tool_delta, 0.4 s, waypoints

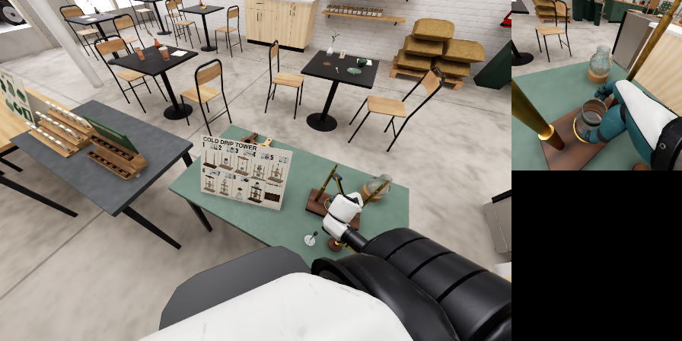R 375 674 360, -4 89 45, 98 -4 18, 74, tips 15 3 124, 24 92 125, 7 91 125, -10 41 60, -22 40 54. Base. Camera 781, 0 79 61, 100 0 0

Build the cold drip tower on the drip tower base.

R505501492500500500499t500500500i500499501m500500500r500498504l500499504 B500500500
